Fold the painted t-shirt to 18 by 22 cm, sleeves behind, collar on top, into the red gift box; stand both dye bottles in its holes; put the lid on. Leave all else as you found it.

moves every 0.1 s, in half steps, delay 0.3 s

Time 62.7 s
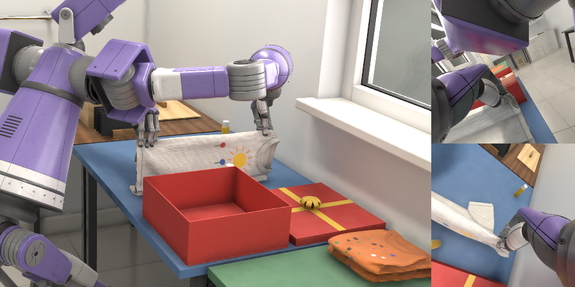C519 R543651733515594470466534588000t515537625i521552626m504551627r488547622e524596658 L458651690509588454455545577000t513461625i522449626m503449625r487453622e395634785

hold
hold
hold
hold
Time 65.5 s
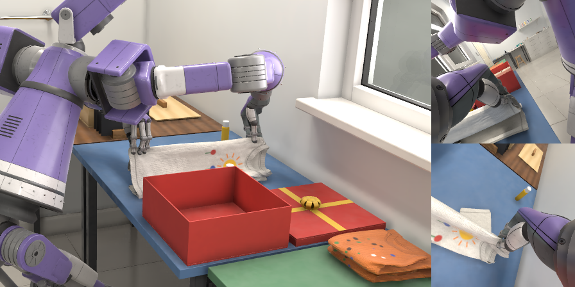C519 R536662746515594469466534588000t515537625i521552626m504551627r488547622e525594670 L452662704511589455456545578000t513461625i522449626m503449625r487453622e378641787

R492522514 L492524514502500498500
R492524514 L492524512
R494524514 L492522512500500498500
R494524514 L492522514502500498500
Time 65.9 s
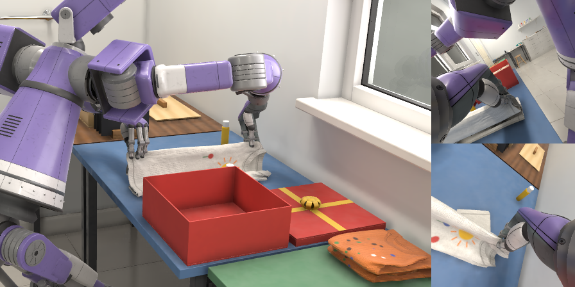C519 R535667749515594469466534588000t515537625i521552626m504551627r488547622e525595674 L450667707513589456456545578000t513461625i522449626m503449625r487453622e373644787

R494520514 L492522516502500498500
R492518516 L492520518502500498500
R490518518 L492518518
R490516520 L490516518500500498500
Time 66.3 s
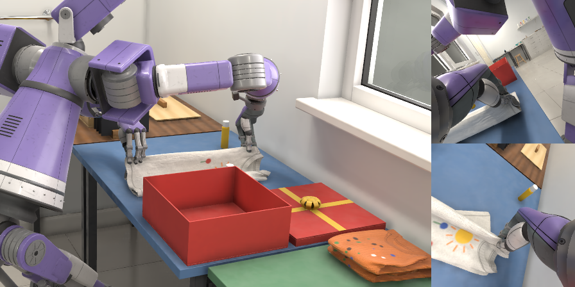C519 R533671752515594469466534588000t515537625i521552626m504551627r488547622e525596678 L449671710514589457457545578000t513461625i522449626m503449625r487453622e369646786

R490516520 L488514520500500498500
R490514520 L488512520502500498500
R490512520 L490514520502500498500
R490512520 L490514520502500498500
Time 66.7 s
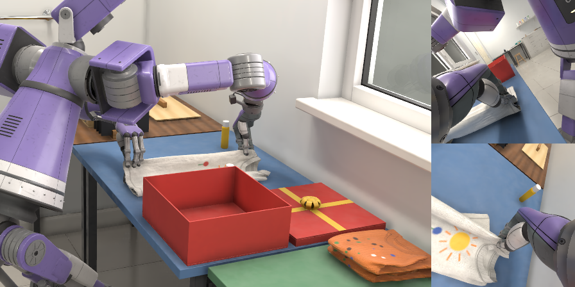C519 R531675756515594469466534588000t515537625i521552626m504551627r488547622e524597683 L447675714515589457458545578000t513461625i522449626m503449625r487453622e364647785

R490512520 L490512520500500498500
R490512520 L490512520500500498500
R492512520 L490512520502500498500e482496502
R492512518 L490512518502500498500e484496502
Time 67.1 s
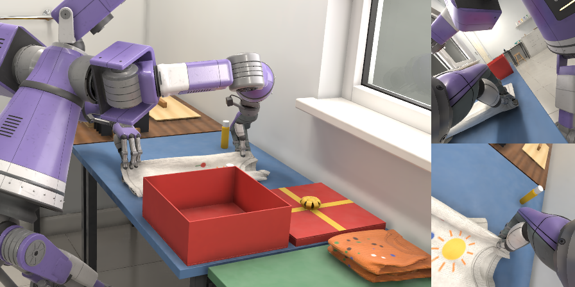C519 R529678760515594469466534588000t515537625i521552626m504551627r488547622e524597687 L445678718517589458458545579000t513461625i522449626m503449625r487453622e360648785

R492510516 L492510516502500498500e484498500
R492510516 L492510516502500498500e484500498
R492510516 L492510514e484500498
R492510516 L492510514500500498500e484500500
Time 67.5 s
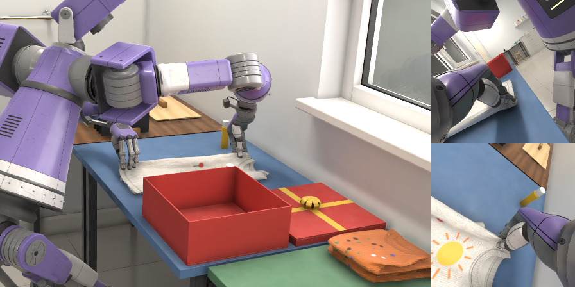C519 R527680764515594469466534588000t515537625i521552626m504551627r488547622e523598692 L443680722518589459459545579000t513461625i522449626m503449625r487453622e357647785

R494508514 L492508514500500498500
R496504508
R498500504 L498500504
L500500500
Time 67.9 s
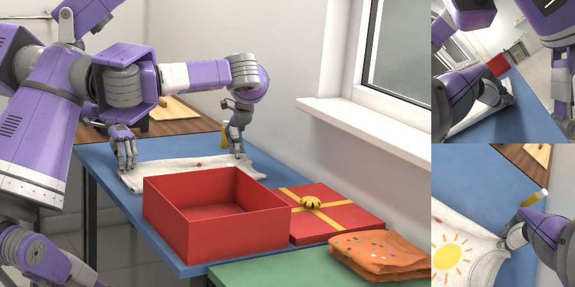C519 R526682767515594469466534588000t515537625i521552626m504551627r488547622e522600695 L441682725520589459460545580000t513461625i522449626m503449625r487453622e354648785

hold
hold
hold
R500502504
R498502506
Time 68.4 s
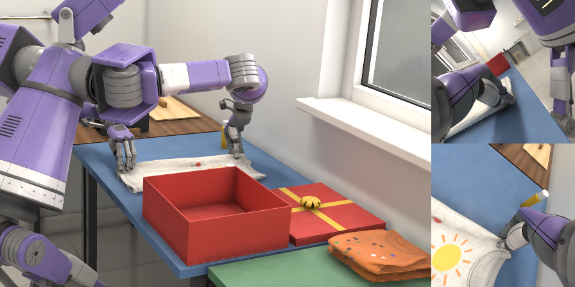C519 R525683768515594469466534588000t515537625i521552626m504551627r488547622e522600696 L441683726520589459460545580000t513461625i522449626m503449625r487453622e353647785

R496502510
R496502512
R496502510
R496500508
R498500506
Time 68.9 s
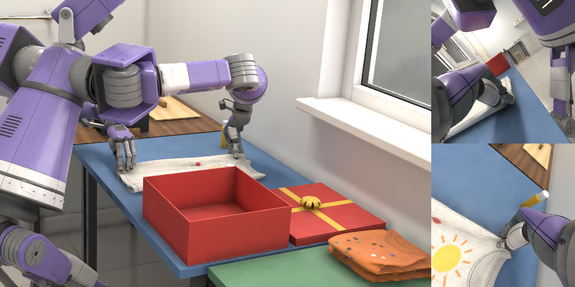C519 R525683770515594469466534588000t515537625i521552626m504551627r488547622e521600697 L441683726520589459460545580000t513461625i522449626m503449625r487453622e353647785

hold
hold
hold
R500498500t506543476i497475487m501486492r500502500 Lt508459476i497524487m502511494r500497500
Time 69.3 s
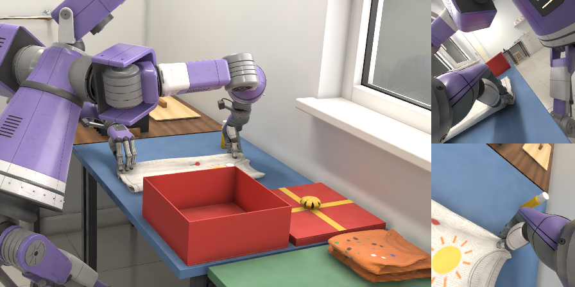C519 R524683771515594469466534588000t515537625i521552626m504551627r488547622e521600699 L441683726520589459460545580000t513461625i522449626m503449625r487453622e353647785

Rt502520491i499494496m500502497r500509500 L500498502502500500500t504483492i499503498m501496499r500491500
R500498500t500490499i500517500m500519499r498528502 Lt502512499i500482500m501479501r499473502
R500498502502500502500t500478500i499523500m500523500r499530501 L500498500502500500500t502524500i499476499m500475500r499472501
R500498502t500473500i499523499m500519499r501520499 L498500500502500502500t502529501i499475499m501478500r501482499
R500498500t500484500i500514499m500512499 L500498502t500517500i499486499m500490499r501492498
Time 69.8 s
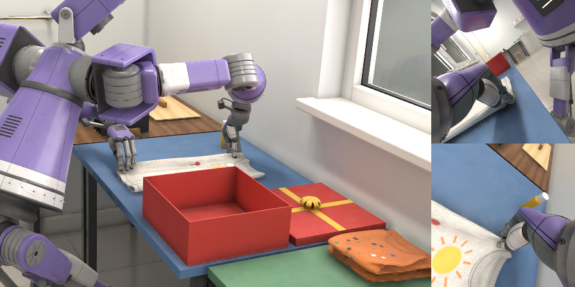C519 R524683771515594469466534588003t515539624i521556626m504557626r487558623e521600699 L441682726520590460460545580001t513459623i522444626m504442625r487442622e354647785

R500498500502500500500t500496499i500505499m500505499r501501499 L500498502502500502500t500505500i500496500
Rt500501500m500502500 L500498500504500500500m500501500
R498498500i500499500
L498498500502500502500
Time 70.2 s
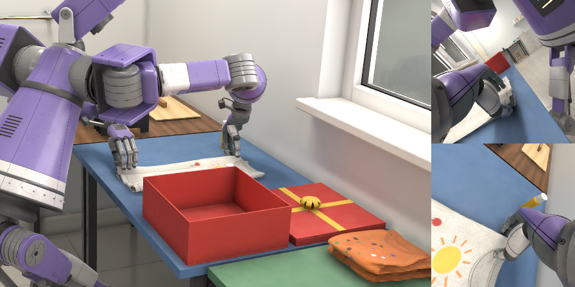C519 R524682772515595471466532588048t515515624i521578625m504578625r488578622e521600698 L440682726519590461460543581048t515485624i521421625m504422625r487423622e354646786

R500498502502500502500 L498498502
R500498502 L500496502502500502500
R500492502504500502500 L500490502506500502500
R498482502506500502500 L500484500510500504500
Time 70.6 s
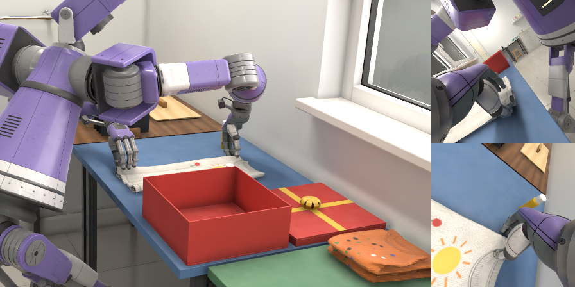C519 R524682772514595472466531588046t515516624i521577625m504578625r488578622e521600697 L440682726518591463459541582047t515484624i521422625m504423625r487422622e354646786

R498476500508500504500 L498478502512498506500
R500474500508500504500 L498474502514498506500
R500470500510500506500 L500472504514500508500
R500466500510502506500 L500468502514498508500
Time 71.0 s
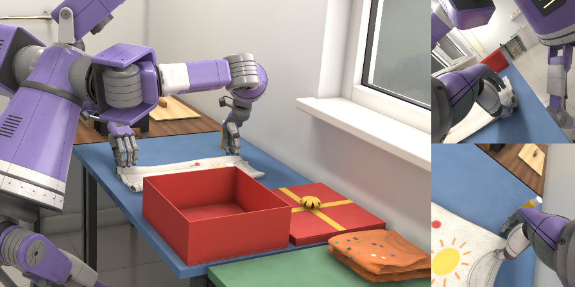C519 R524679772513596476465527590046t515516624i521577625m504578625r488578622e522599695 L440679727516594469458535584047t515484624i521422625m504423625r487422622e356642788

R502464496510508504500 L498466504512494508500
R500464492510512502500 L498466504510488506500
R500462486508514502500 L498466506508486506500
R500460480508516504500 L500466506508484506500e506462512
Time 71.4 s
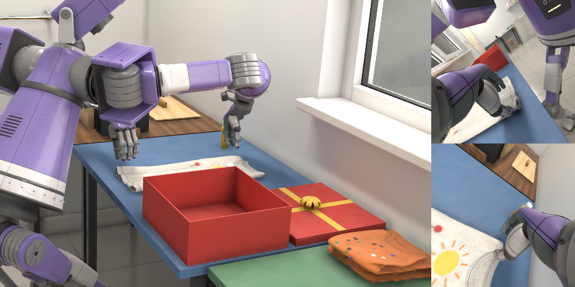C519 R524672772509598482466520592046t515516624i521577625m504578625r488578622e523597690 L439672728511597479454524586047t515484624i521422625m504423625r487422622e359635791

R500458474508516504500 L500464506510484508500
R500458470510516504500 L500464506510484508500
R500460464508516502500 L500466506508486506500
R500460460508514502500 L500468508508486506500
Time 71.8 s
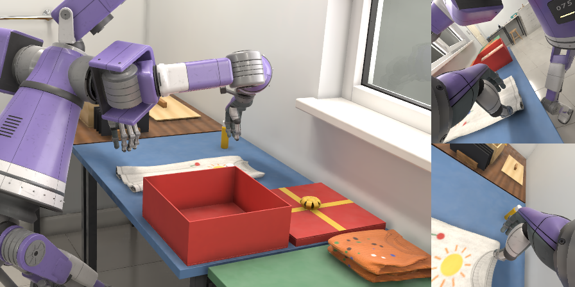C519 R523664769505599488476513596046t515516624i521577625m504578625r488578622e524594680 L439665730508599486444516581047t515484624i521422625m504423625r487422622e360628794

R500460460508514502500 L500468506508486506500
R500462458508514502500 L502470506510486506500
R500466458506512502500 L502474504508488506500
R500470460504510504500 L502476504506490506500
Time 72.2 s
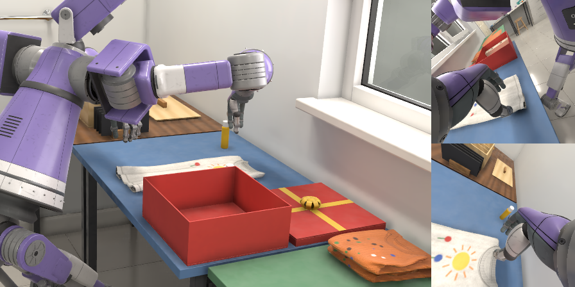C519 R523655761503600495487506599046t515516624i521577625m504578625r488578622e524593667 L439658731505600493435508575047t515484624i521422625m504423625r487422622e362621796

R500472462504508504500 L502480506506490504500
R500476468504508502500 L502482506506492504500
R500486482
hold
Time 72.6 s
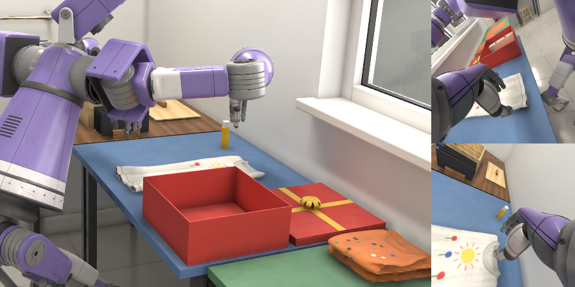C519 R523648752500600499495501600046t515516624i521577625m504578625r488578622e523596655 L439653733501600499429502570047t515484624i521422625m504423625r487422622e365615796

hold
R500500500500500500500 L500500500 B499500499
B497503491
B492507476
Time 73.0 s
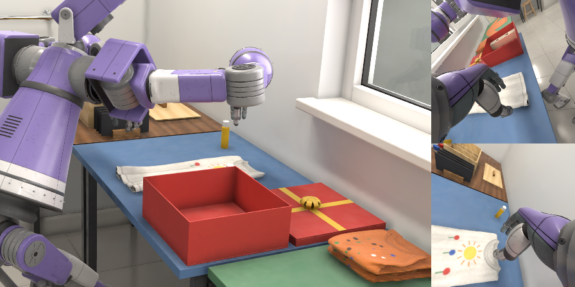C519 R523647750500600500497500600046t515516624i521577625m504578625r488578622e523598652 L439652733500600500427500569047t515484624i521422625m504423625r487422622e366614796

B487512460
B482517445
R498500498 B479520435
B478521431
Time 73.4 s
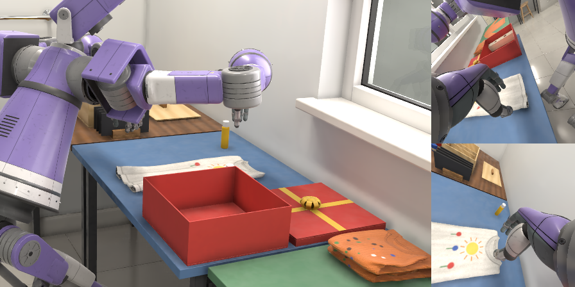C519 R524647741500600500503500600046t515516624i521577625m504578625r488578622e517598643 L439652729500600500432500573047t515484624i521422625m504423625r487422622e369614797

B478522431
B480520437
B482517444
B486512458
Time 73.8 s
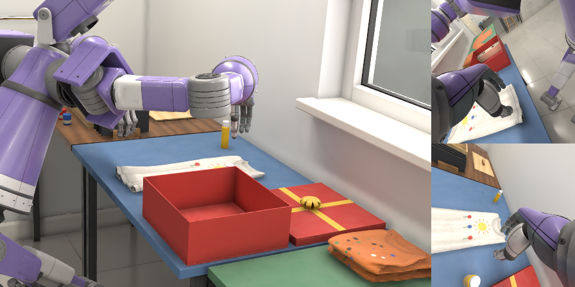C519 R521647711500600500523500597046t515516624i521577625m504578625r488578622e496598616 L436652716500600500447500585047t515484624i521422625m504423625r487422622e381614796

B491508473
hold
hold
hold
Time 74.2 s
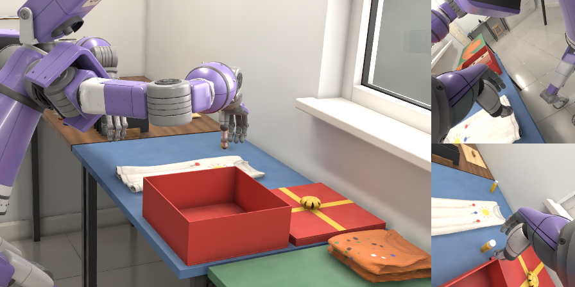C519 R516647692500600500536500593046t515516624i521577625m504578625r488578622e479598601 L432652708500600500459500591047t515484624i521422625m504423625r487422622e389614795

hold
hold
hold
hold
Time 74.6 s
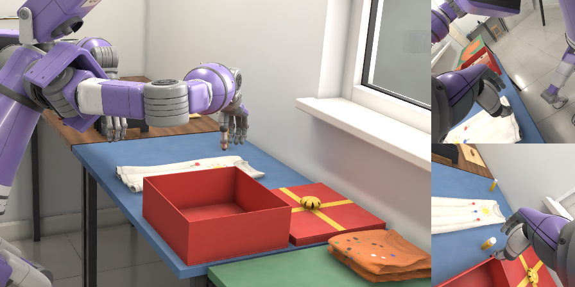C519 R517647692500600500536500593046t515516624i521577625m504578625r488578622e479598601 L433652708500600500459500591047t515484624i521422625m504423625r487422622e389614795

R496500506500502500500t500496500i500505500m500504500r500505500 L508502516500494500500t500504500i500496500m500495500r500496500
R490500512500504500500t500493500i500507500m500506500r500507500 L514502534500486500500t500506500i500493500m500493500r500493500
R486502518500506500500m500506500 L520504546500480500500t500506500i500494500
R484504520500508500500 L524504548500478500500
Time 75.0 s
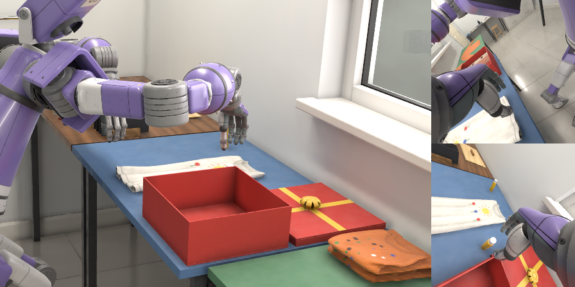C519 R516647692500600500536500593048t515516624i521578625m504579625r488579622e479598601 L433652709500600500458500591048t515485624i521422625m504422625r487421622e388614795

R484506522500508500500 L528506552500476500500
R484506524500508500500 L530506552500474500500
R482508526500510500500 L532508554500472500500
R482510526500510500500 L536510554500470500500
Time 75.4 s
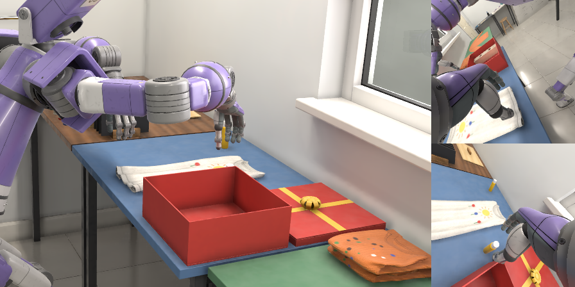C519 R513648696500600500541500591060t515510624i521584625m504584625r488585622e480596603 L438653719500600500444500583060t515490624i521416625m504416625r487415622e381615798

R480512526500510500500 L540512554500468500500e484498504
R482514526500512500500 L540512550502468498500e488496504
R482516526502512500500 L542514548502466498500
R482516526502512500500 L542516546500466500500
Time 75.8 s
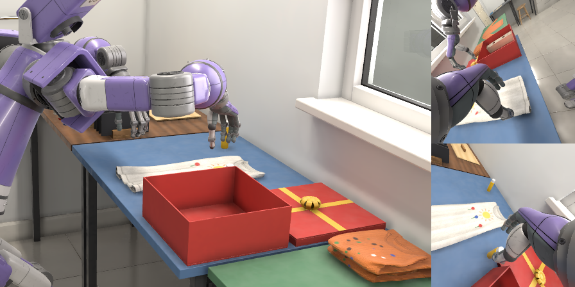C519 R509650702500600499547501588060t515509624i521584625m504584625r488585622e482593607 L446655731499600500428500569060t515491624i521416625m504416625r487415622e376615799

R484516526500510500500 L542516542500466500500
R484520526500512500500 L546516540500464500500
R484522524500512500500 L546518532500466500500
R486526524500512500500 L546520526502466498500
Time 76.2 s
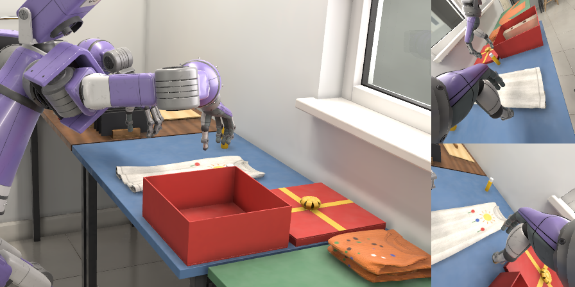C519 R506653707500600500555500584060t515509624i521584625m504584625r488585622e485591613 L455658740500600500413500549060t515491624i521416625m504416625r487415622e376616799

R488528524500512500500 L546522522502466498500
R488530522500512500500 L548524518500468498500e532508488
R488532522500512500500 L550524514500468500500
R490532520500510500500 L548522510500470500500
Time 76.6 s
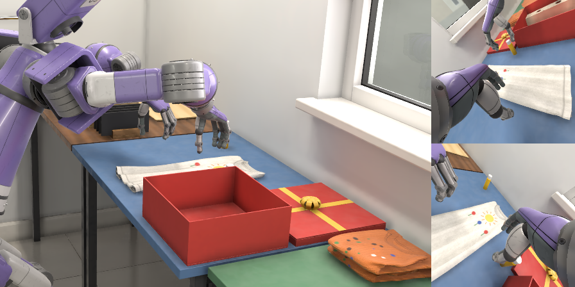C519 R503658712500600500562500578060t515509624i521584625m504584625r488585622e488590620 L464662746500600500403500525060t515491624i521416625m504416625r487415622e381619797

R490534518500510500500 L546524506500470500500
R492532518500510500500 L544524504502474498500
R494530516500508498500 L542524500502476498500
R496528514500508498500e510520522 L538520498500476500500
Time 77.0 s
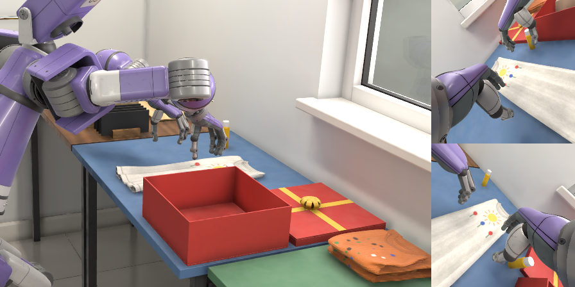C519 R500665717500600500568501573060t515509624i521584625m504584625r488585622e491591628 L475667749499600499400499503060t515491624i521416625m504416625r487415622e389621794

R494528512500508500500e508518524 L534520496500478500500
R496524510500506500500e506512520 L528516496500484500500
R496514506 L516510496500490500500
hold
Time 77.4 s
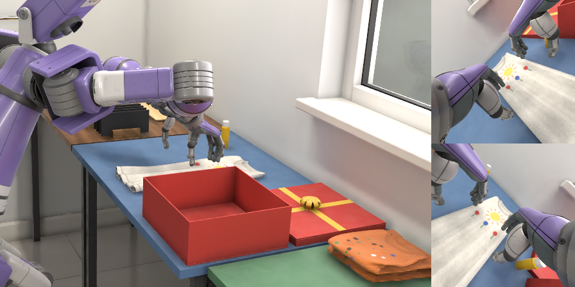C519 R499671720500600500573500569060t515509624i521584625m504584625r488585622e493594634 L483672749500600500401500486060t515491624i521416625m504416625r487415622e396624789

L500500500
hold
hold
hold
